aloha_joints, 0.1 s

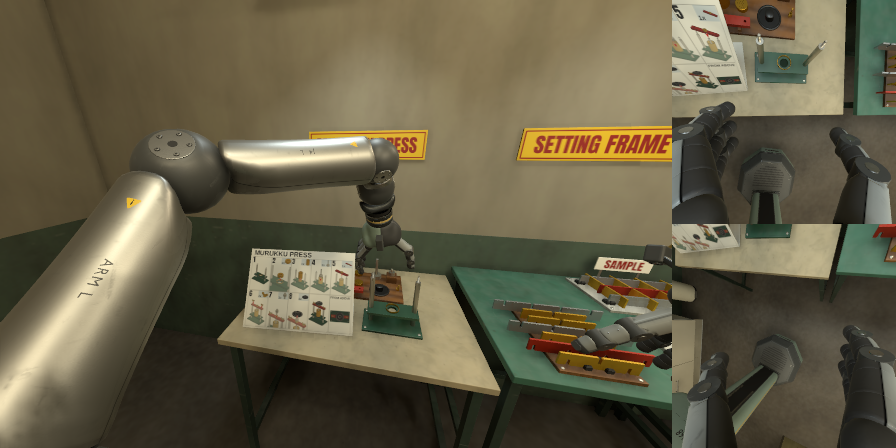R joints 151 53 -125 103 -71 45 -149, 514 -254 1145, 15 38 -91, 42 -86 -29, 126, tips 0 -75 145, 23 74 147, 0 74 147, -23 74 147. L joints 134 17 -122 77 -66 28 -110, 681 114 1124, 37 -8 -92, 11 -99 13, 109, tips 0 64 145, 23 -63 147, 0 -63 147, -23 -63 147. Torso joints 646. Base. Head 22 19. Camera 141 34 1416, 88 36 -32, 38 -93 0
[2.345, 0.296, -2.126, 1.350, -1.145, 0.497, -1.925, 0.86, 0.000, 0.064, 0.145, 0.023, -0.063, 0.147, 0.000, -0.063, 0.147, -0.023, -0.063, 0.147, 2.629, 0.921, -2.189, 1.797, -1.246, 0.785, -2.598, 1.00, 0.000, -0.075, 0.145, 0.023, 0.074, 0.147, 0.000, 0.074, 0.147, -0.023, 0.074, 0.147, 0.646, 0.000, 0.000, 0.000, 0.388, 0.327]

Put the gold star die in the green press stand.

[2.340, 0.292, -2.129, 1.339, -1.143, 0.500, -1.929, 0.87, 0.000, 0.064, 0.145, 0.023, -0.063, 0.147, 0.000, -0.063, 0.147, -0.023, -0.063, 0.147, 2.623, 0.915, -2.191, 1.789, -1.243, 0.786, -2.601, 1.00, 0.000, -0.075, 0.145, 0.023, 0.074, 0.147, 0.000, 0.074, 0.147, -0.023, 0.074, 0.147, 0.646, 0.009, 0.000, 0.004, 0.388, 0.327]
